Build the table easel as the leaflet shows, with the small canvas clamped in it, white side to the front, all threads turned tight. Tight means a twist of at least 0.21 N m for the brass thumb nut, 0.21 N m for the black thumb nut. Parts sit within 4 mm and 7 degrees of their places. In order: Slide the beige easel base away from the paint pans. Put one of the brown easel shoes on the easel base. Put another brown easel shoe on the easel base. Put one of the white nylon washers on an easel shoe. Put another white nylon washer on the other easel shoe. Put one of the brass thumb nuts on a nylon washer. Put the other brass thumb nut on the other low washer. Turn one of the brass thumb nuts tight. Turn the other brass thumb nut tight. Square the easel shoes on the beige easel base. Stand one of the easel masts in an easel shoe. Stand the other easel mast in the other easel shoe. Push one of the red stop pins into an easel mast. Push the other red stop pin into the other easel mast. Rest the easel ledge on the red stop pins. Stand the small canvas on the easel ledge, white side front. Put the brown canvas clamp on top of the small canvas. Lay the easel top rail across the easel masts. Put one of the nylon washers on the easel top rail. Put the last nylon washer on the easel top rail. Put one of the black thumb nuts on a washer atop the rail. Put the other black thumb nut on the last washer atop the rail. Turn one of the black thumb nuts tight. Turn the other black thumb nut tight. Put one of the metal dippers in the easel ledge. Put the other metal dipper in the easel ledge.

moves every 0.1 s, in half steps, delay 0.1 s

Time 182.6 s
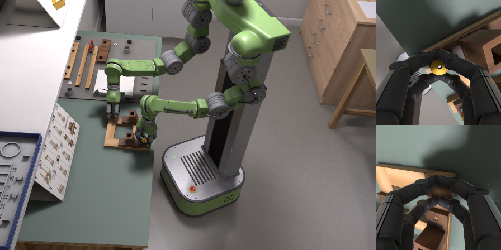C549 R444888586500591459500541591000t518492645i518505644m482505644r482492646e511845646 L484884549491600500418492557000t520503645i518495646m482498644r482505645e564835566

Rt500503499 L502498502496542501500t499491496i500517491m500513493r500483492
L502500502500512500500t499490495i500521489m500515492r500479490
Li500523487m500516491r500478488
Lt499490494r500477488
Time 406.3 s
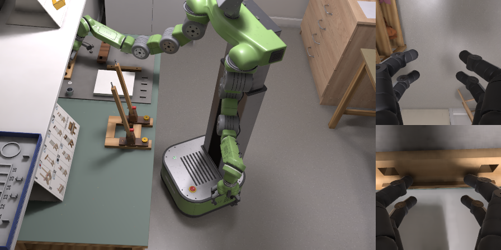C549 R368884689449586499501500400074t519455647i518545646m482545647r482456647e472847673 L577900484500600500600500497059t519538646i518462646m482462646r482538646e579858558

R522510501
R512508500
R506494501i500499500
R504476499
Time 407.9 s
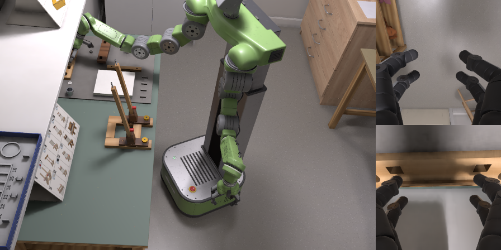C549 R370882689453588500501500400110t519437647i518563647m482563647r482437647e472846673 L577900484500600500600500497059t519538646i518462646m482462646r482538646e579858558

R502498500500500500500t500494500
hold
Rt500499500
hold
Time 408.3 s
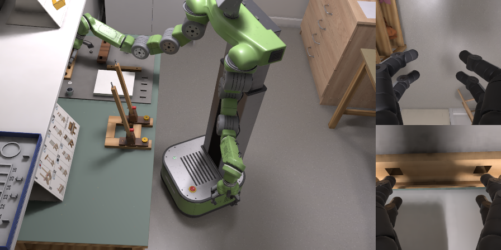C549 R370882689453588500501500400125t519429647i518570647m482570647r482431646e472846673 L577900484500600500600500497059t519538646i518462646m482462646r482538646e579858558

hold
R502506500
R502514500
R502518500
R502518500
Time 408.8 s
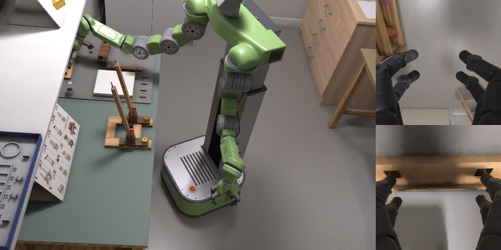C549 R370884689453588500501500400124t519430647i518570647m482570647r482430646e473847673 L577900484500600500600500497059t519538646i518462646m482462646r482538646e579858558

hold
R504502501
R512498500
R522498501
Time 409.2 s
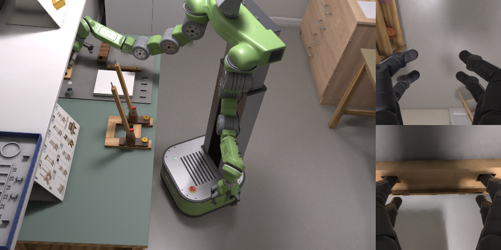C549 R370886689453588500501500400124t519430647i518570647m482570647r482430646e473848673 L577900484500600500600500497059t519538646i518462646m482462646r482538646e579858558

R528498500t500500499
R528498500
R526498500
R526500500
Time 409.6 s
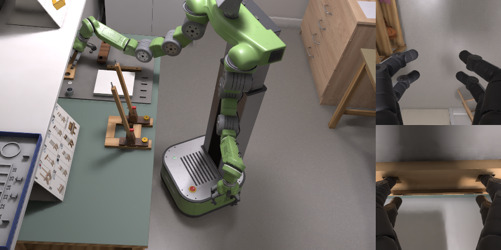C549 R375886689452588500501500400124t519430646i518570647m482570647r482430646e477851673 L577900484500600500600500497059t519538646i518462646m482462646r482538646e579858558

R518500499
R508498501
R502490500
R500480500t500504501i500498500m500498500r500503501
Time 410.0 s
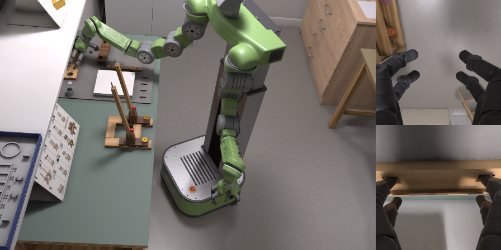C549 R378886689453588500501500400124t519430646i518570647m482570647r482430646e479853672 L577900484500600500600500497059t519538646i518462646m482462646r482538646e579858558

R500472500t500509501i500492500m500492500r500509501
R502466500t500512500i500488500m500489500r500512500
R502460500t500510500i500489500m500489500r500511500
R502458500t500506499i500489499m500490499r500510499
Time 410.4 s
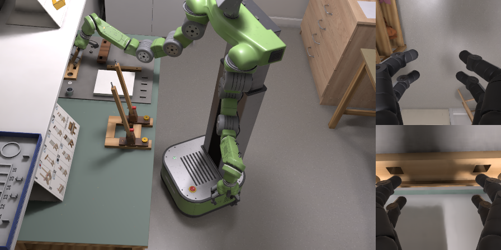C549 R378880689453588500501500400105t519440647i518561647m482561647r482440647e478852673 L577900484500600500600500497059t519538646i518462646m482462646r482538646e579858558

R502472500t500504500i500489500m500489500r500511500
R502486500t500504500i500490500m500490500r500504500
Rt500506500i500495500m500495500r500505500
Rt500508500i500497500m500496500r500503500
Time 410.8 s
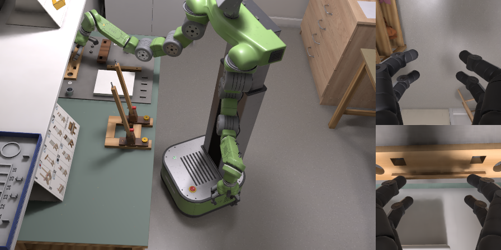C549 R378876689453588500501500400087t519446647i518549647m482549647r482449647e477850673 L577900484500600500600500497059t519538646i518462646m482462646r482538646e579858558

Ri500486499m500486499r500516499
Rt500498500i500499500m500499500r500502500
Rt500501500m500501500
Rt500499500i500508500m500508500r500492500
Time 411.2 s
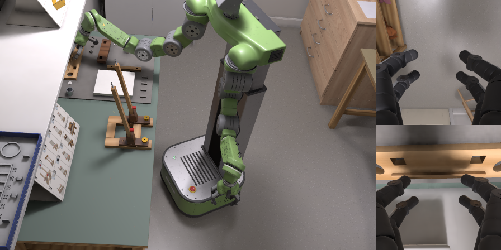C549 R378876689453588500501500400076t519451647i518542646m482542647r482458647e477850673 L577900484500600500600500497059t519538646i518462646m482462646r482538646e579858558

R502504502t500495500i500511500m500511500r500489500
R500512502t500488500i500514500m500514500r500486500
R500516500t500486500i500517500m500517500r500483500
R502512500t500485500i500517500m500517500r500483500
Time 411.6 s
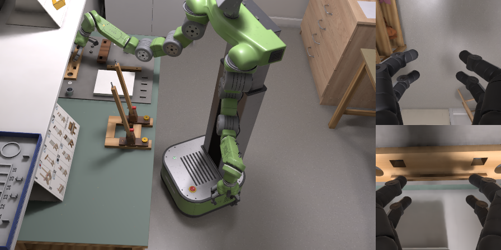C549 R378878689453588500501500400096t519443647i518556647m482556647r482444647e477850673 L577900484500600500600500497059t519538646i518462646m482462646r482538646e579858558

R502512500
R502514500
R502514500t500497500r500499500
R502514500t500499500
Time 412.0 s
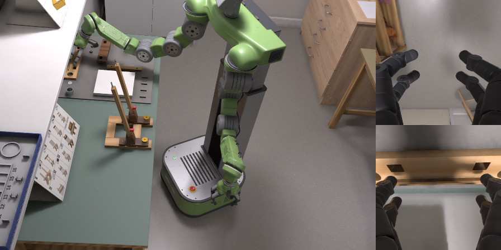C549 R378881689453588500501500400123t519431647i518570647m482570647r482430647e478851673 L577900484500600500600500497059t519538646i518462646m482462646r482538646e579858558

hold
R502502500
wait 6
R502506500
R502514500
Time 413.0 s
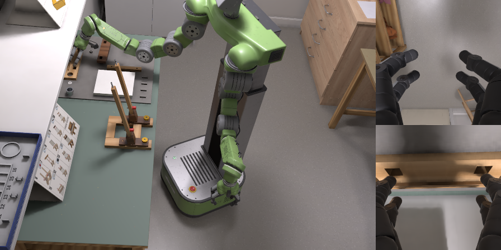C549 R377882689453588500501500400124t519430647i518570647m482570647r482430647e478852673 L577900484500600500600500497059t519538646i518462646m482462646r482538646e579858558

R502518500
R502516500498500500500
R502510500
R504502501
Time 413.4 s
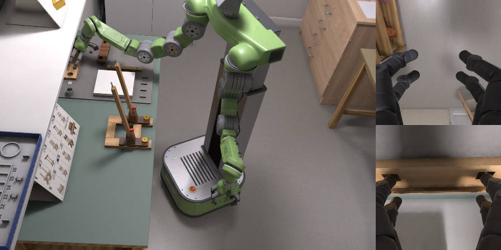C549 R377886689453588499501500400124t519430647i518570647m482570647r482430647e479853673 L577900484500600500600500497059t519538646i518462646m482462646r482538646e579858558

R514498502
R526498500
R532500499
R530500499
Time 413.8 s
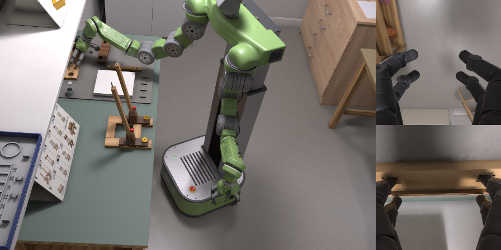C549 R380886689453588499501500400124t518430647i518570647m482570647r482430647e481855672 L577900484500600500600500497059t519538646i518462646m482462646r482538646e579858558

R520498501
hold
R502490502
R500480500t500503500i500497500m500498500r500502500
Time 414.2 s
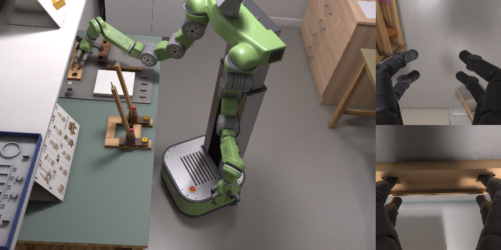C549 R384886689453588499501500400124t518430647i518570647m482570647r482430647e484857672 L577900484500600500600500497059t519538646i518462646m482462646r482538646e579858558

R500470500t500508500i500492500m500492500r500508500
R502464500t500512500i500488500m500489500r500511500
R502456500t500510500i500489500m500489500r500511500
R502454502t500507500i500489500m500489500r500511500e483490505 Le500498500
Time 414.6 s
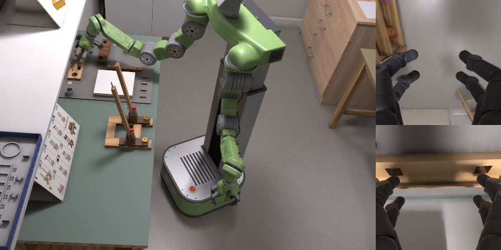C549 R384881689453588499501500400109t518437647i518563647m482563647r482437647e482855672 L577900484500600500600500497059t519538646i518462646m482462646r482538646e579858558

R502468500t500504500i500489500m500489500r500511500
Rt500504500i500490500m500490500r500510500
Rt500506500i500496500m500496500r500504500
Rt500507500i500497500m500496500r500503500
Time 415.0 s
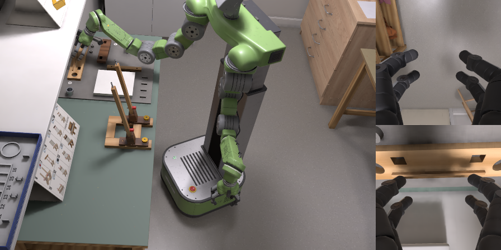C549 R384875689453588499501500400089t518445647i518550647m482551647r482450647e480854673 L577900484500600500600500497059t519538646i518462646m482462646r482538646e579857558

Rt500503501i500490500m500491500r500509500
Rt500512500i500474497m500474497r500526497
Rt500501500i500501500m500500499r500500499
Rt500501499m500507500r500493500 B500499500
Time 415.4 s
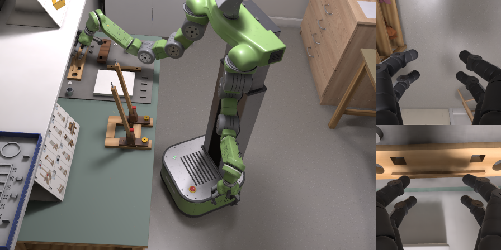C549 R384875689453588499501500400071t518452648i518539647m482540647r482460647e480854673 L577900484500600500600500497059t519538646i518462646m482462646r482538646e579857558

Rm500514501 B496493504
R502498502 B489482511
Rr500498500 B480468520
B474458526
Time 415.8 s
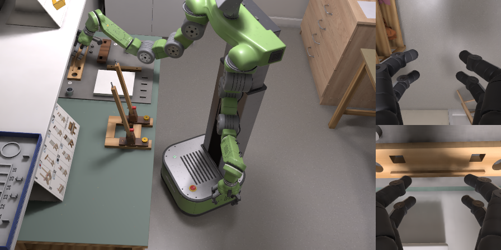C549 R383875689453588499503500400077t518453647i518547647m482546647r482454647e480854675 L579901486500600501600500499059t519538646i518462646m482462646r482538646e580857562

B471451529
B470449530
B471451530
B475458526
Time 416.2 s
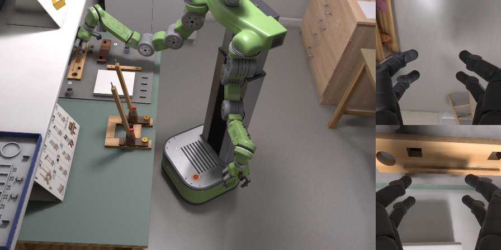C549 R380875698453588494511499401078t518453647i518547647m482547647r482453647e478854690 L592899512500600500600500507059t519538646i518462646m482462646r482538646e587857585

B481467520
B488480512
hold
hold
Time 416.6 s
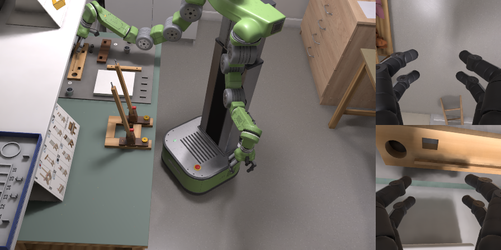C549 R377875703453588491517499401078t518453647i518547647m482547647r482453647e475854701 L600899530500600500599500513059t519538646i518462646m482462646r482538646e590857602

hold
hold
hold
hold
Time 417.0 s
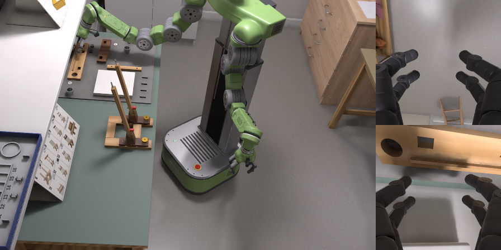C549 R377875701453588492517500401078t518453647i518547647m482547647r482453647e475854700 L600900528500600501599500513059t519538646i518462646m482462646r482538646e590857602

R501498504500500500500
hold
hold
hold
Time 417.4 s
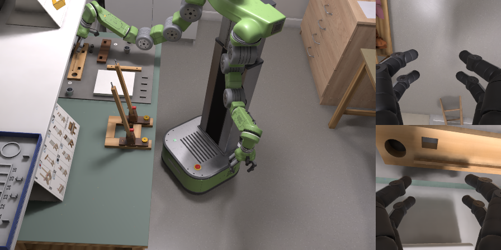C549 R377875702454588492517500401078t518453647i518547647m482547647r482453647e475854701 L600900529500600500599500513059t519538646i518462646m482462646r482538646e590857602

R502472500498504498500
R504442499493512495500
R507420495488530488500
R510414488482546478500
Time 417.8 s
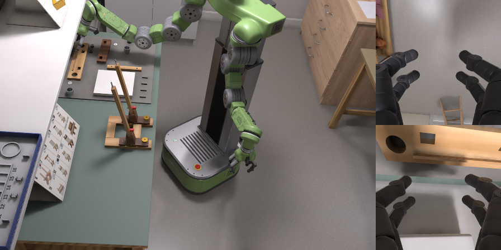C549 R377870702455589492513497401078t518453647i518547647m482547647r482453647e472851701 L600900529500600500599500513059t519538646i518462646m482462646r482538646e590857602

R512424484480556475500
R513444482480560475500
R515462481482562475500
R515476481484562474500
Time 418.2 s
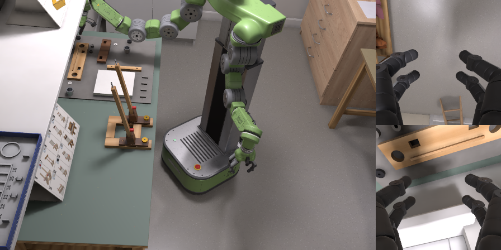C549 R379855699467594494474485405078t518453647i518547647m482547647r482453647e464839699 L600900529500600500599500513059t519538646i518462646m482462646r482538646e590857602

R515488481488562476500
R515498481490562475500
R515510481492562477500
R515520481494564477500
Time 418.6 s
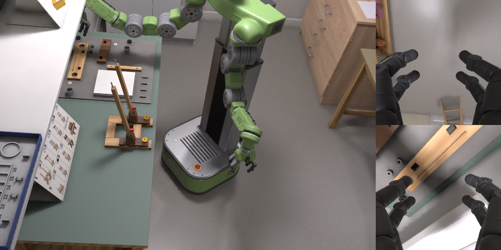C549 R383852695483598497432485428078t518453647i518547647m482547647r482453647e460830696 L600900529500600500599500513059t519538646i518462646m482462646r482538646e590857602

R515534481499564478500
R516546483501562478500
R514568484501562480500
R512584488503558481500
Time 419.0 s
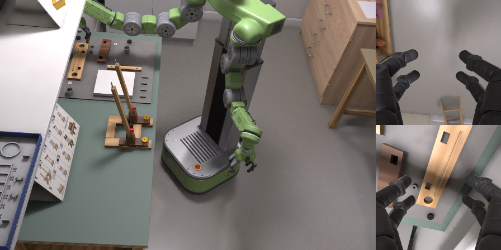C549 R386860691499600499405498467078t518453647i518547647m482547647r482453647e458826693 L600900529500600500599500513059t519538646i518462646m482462646r482538646e590857602

R509582493504540487500
R506564497503522493500
R504536499500510498500
R504510499
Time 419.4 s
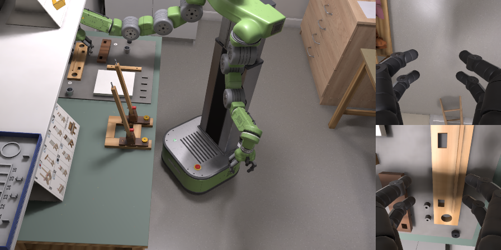C549 R387876689509600500400509498078t518453647i518547647m482547647r482453647e457832692 L600900529500600500599500513059t519538646i518462646m482462646r482538646e590857602

hold
hold
R490512502
R478528501
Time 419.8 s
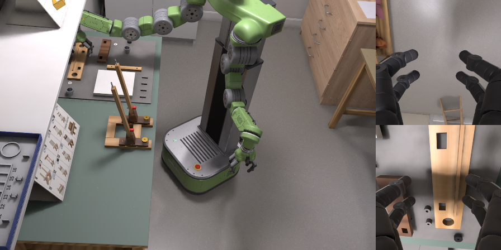C549 R388878689509600500400509499078t518453647i518547647m482547647r482453647e457833692 L600900529500600500599500513059t519538646i518462646m482462646r482538646e590857602

R478540501
R486544502500500502500
R496542503
R500532500
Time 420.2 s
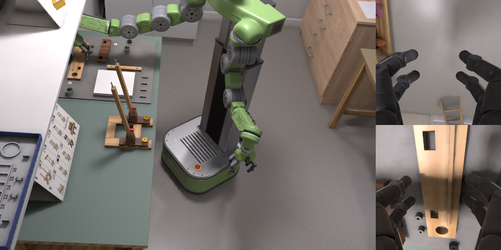C549 R383886689510600500400510499078t518453647i518547647m482547647r482453647e454830692 L600900529500600500599500513059t519538646i518462646m482462646r482538646e590857602

R502516500
hold
hold
hold
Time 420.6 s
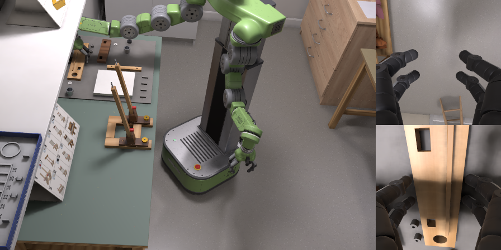C549 R383890689509600500400509499078t518453647i518547647m482547647r482453647e455830692 L600900529500600500599500513059t519538646i518462646m482462646r482538646e590857602

Rt500503500i500498500m500498500r500502500
Rt500505500i500495500m500495500r500505500
hold
Rt500505500i500495500m500495500r500505500
Rt500500499i500495500m500495500r500505500
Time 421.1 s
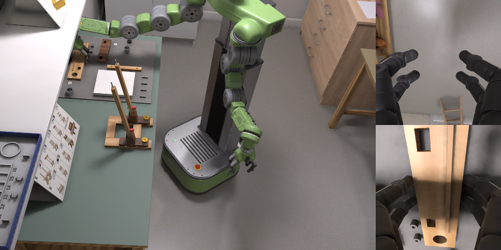C549 R383890689509600500400509499070t518457647i518544647m482543647r482457647e455831692 L600900529500600500599500513059t519538646i518462646m482462646r482538646e590857602

Rt500499500i500495500m500495500r500505500
Rt500504500i500494500m500494500r500506500
Rt500515499i500480497m500479497r500521497
Rt500525495i500466491m500466491r500535491
Rt500528493i500461488m500461488r500539488
Ri500462489
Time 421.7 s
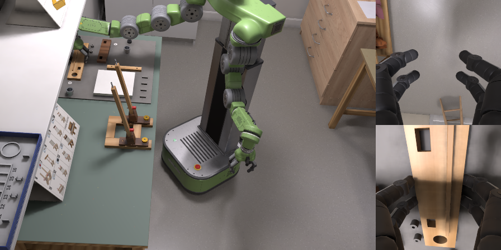C549 R383890689509600500400509499064t518460646i518540646m482540646r482460647e455831692 L600900529500600500599500513059t519538646i518462646m482462646r482538646e590857602

Rt500526494m500462489r500538489
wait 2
R504480499
R506460499500496500500
R516448487498476502500
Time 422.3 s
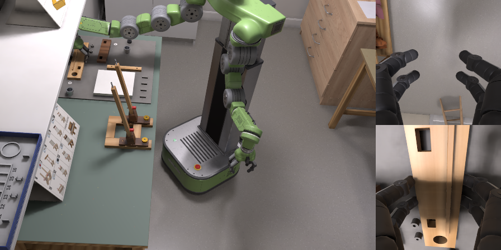C549 R383888689509600500400509499064t518460646i518540646m482540647r482460646e455831692 L600900529500600500599500513059t519538646i518462646m482462646r482538646e590857602

R532450475496454503500
R548462460494440503500
R557470451495432505500
R563480448495432505500
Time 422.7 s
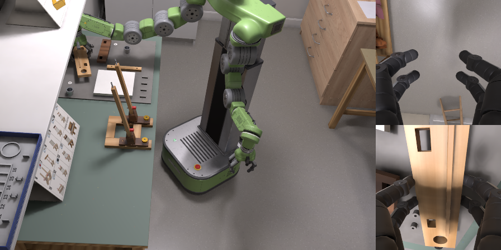C549 R390880683506600500406506466064t518460646i518540646m482540647r482460646e459837690 L600900529500600500599500513059t519538646i518462646m482462646r482538646e590857602

R567484447496436503500
R573486448496436503500
R580488445496430503500
R588492442496426503500
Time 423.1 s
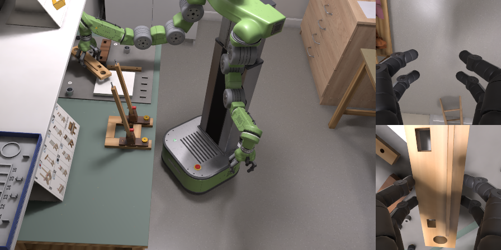C549 R404877672502600499433501426064t518460646i518540646m482540647r482460646e472840686 L600900529500600500599500513059t519538646i518462646m482462646r482538646e590857602

R596494438499424504500
R600496440499424504500
R604498441499424504500
R609500444499426504500
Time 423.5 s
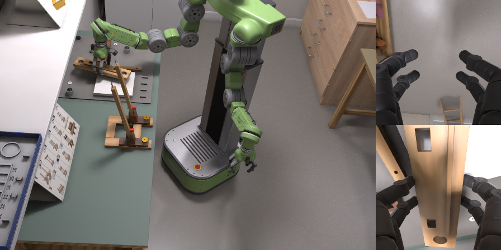C549 R423876660499600498480498402064t518460646i518540646m482540647r482460646e490842683 L600900529500600500599500513059t519538646i518462646m482462646r482538646e590857602

R613502446501426504500
R618502449501426504500e595496513 Le500502500
R622504450503424506500e592504518
R624506452503426506500e583514523
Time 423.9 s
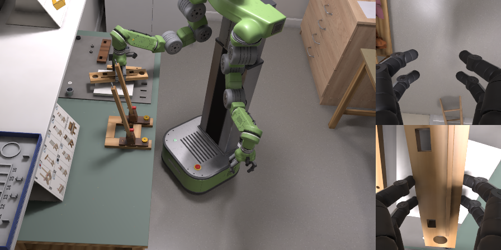C549 R447876649495600497533499406064t518460646i518540646m482540647r482460646e510843684 L600900529500600500599500513059t519538646i518462646m482462646r482538646e590858602

R625510456503428504500e573518527
R623508460503430504500e564516532 Le500500500
R626510462503430504500
R626512464505430505500
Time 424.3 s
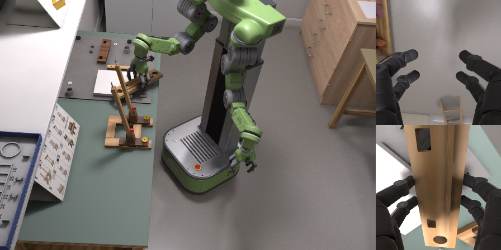C549 R472878640492600497575504434064t518460646i518540646m482540647r482460646e526847690 L600900529500600500599500513059t519538646i518462646m482462646r482538646e590858602

R627514468505430505500
R627516470505430505500
R627518470507430505500
R623524473507428505500
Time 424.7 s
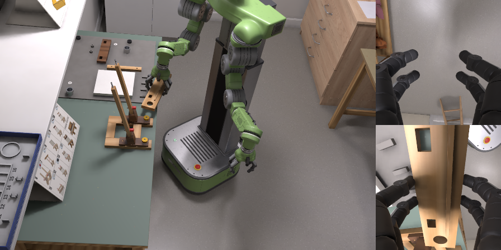C549 R498881633488599496597511479064t518460646i518540646m482540647r482460646e534850699 L600900529500600500599500513059t519538646i518462646m482462646r482538646e590858602

R616528476507428505500
R597532483507436505500
R565532488505452503500
R536524494502470502500
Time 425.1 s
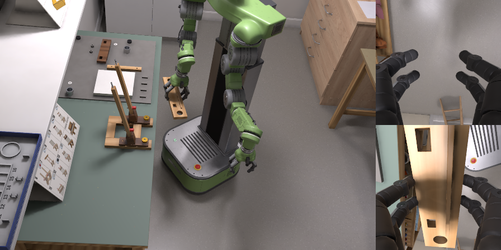C549 R520887628485599495595515527064t518460646i518540646m482540647r482460646e532851703 L600900529500600500599500513059t519538646i518462646m482462646r482538646e590858602

R516512498
R504502501
hold
hold
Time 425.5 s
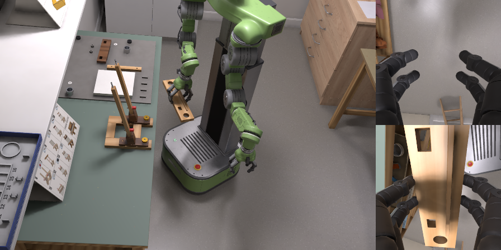C549 R523890627485599494592516535064t518460646i518540646m482540647r482460646e532853703 L600900529500600500599500513059t519538646i518462646m482462646r482538646e590858602

hold
hold
R498500502
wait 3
R500494502e500490500 L500496502e500492502
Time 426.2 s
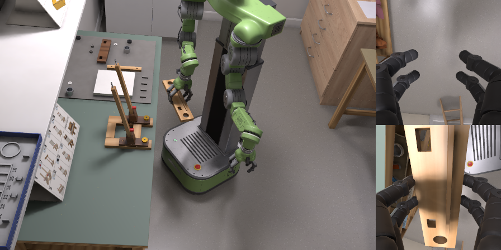C549 R523890627485599494592516535064t518460646i518540646m482540647r482460646e532853704 L600900529500600500599500513059t519538646i518462646m482462646r482538646e590858602

R500488502e500482500 L500488502e500486502
R500478502e500474500 L500478502e500478500
R500468502e500468498 L500470502e500470500
R500458502e500460498 L500458502e500460500
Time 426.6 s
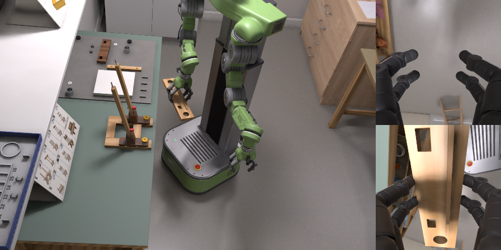C549 R523887627485599494592516535064t518460646i518540646m482540647r482460646e532850704 L600897529500600500599500513059t519538646i518462646m482462646r482538646e590855602

R500450502e500454498 L500450502e500454500
R500444502e500448498 L500444502e500450498
R500444502e500448498 L500446502e500450498
R500450502e500450498 L500450502e500452500
